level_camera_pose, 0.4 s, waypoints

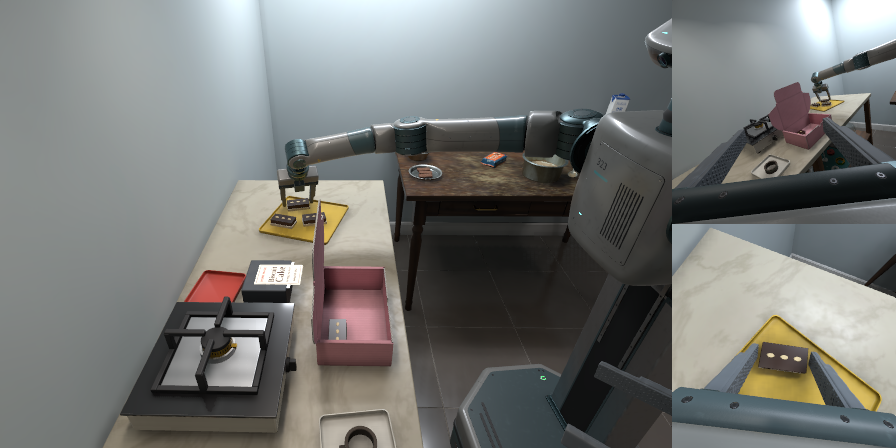R -146 707 1224, -10 88 46, 98 0 21, 85. L 310 460 288, -71 7 70, 70 13 70, 128. Base. Camera 740, -1 55 83, 100 1 0
R464677556490588546598500521085 L577615322429507570570513570128 B500500500

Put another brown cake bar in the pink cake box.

R464677556490588546598500521079
